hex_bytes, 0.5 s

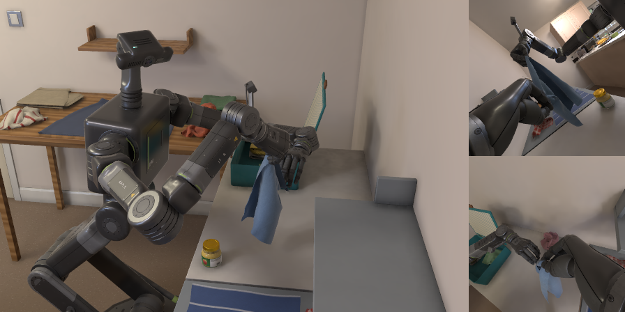R 97 588 1249, -11 73 68, 99 15 -1, 0, tips 15 48 123, 21 57 127, 4 42 123, -12 47 122, -27 49 109. L 143 754 1354, -29 70 -65, 28 71 65, 0, tips 10 -47 121, 20 -48 123, 5 -60 127, -13 -57 122, -29 -59 110. Base. Camera 951, 0 44 90, 100 0 0

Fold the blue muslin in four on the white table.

800800800800800800FEC800800800800800800800800800800800800800800800800800800800800800AFC7F787480A7FE7A97FA7FA7C28027FF7EA7ED80C7D57F4800800800
